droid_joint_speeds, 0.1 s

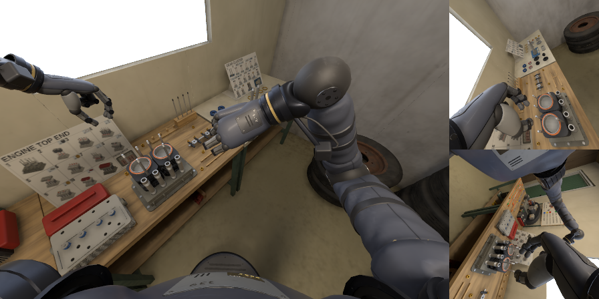R joints 59 19 -33 129 85 -92 -46, 382 14 468, 49 36 -80, -57 82 2, 34, tips 15 22 124, 24 71 126, 6 71 126, -10 40 66, -21 39 59. L joints 125 84 -103 111 99 -73 4, 470 373 468, 0 0 -100, -91 42 0, 24, tips 15 -27 124, 24 -67 125, 6 -67 125, -10 -40 66, -22 -39 59. Torso joints 811. Base. Head 2 49. Camera 129 2 738, 65 2 -76, 3 -100 0

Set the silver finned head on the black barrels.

[-0.01, 0.01, 0.01, -0.02, 0.01, 0.00, -0.03, 0.65, 0.000, 0.000, 0.000, 0.000, 0.000, 0.000, 0.000, 0.000, 0.000, 0.000, 0.000, 0.000, 0.000, 0.000, 0.000, -0.01, -0.01, 0.00, -0.01, 0.00, 0.00, -0.01, 0.74, 0.000, 0.000, 0.000, 0.000, 0.000, 0.000, 0.000, 0.000, 0.000, 0.000, 0.000, 0.000, 0.000, 0.000, 0.000, 0.000, 0.000, 0.000, 0.53, 0.00, 0.00]
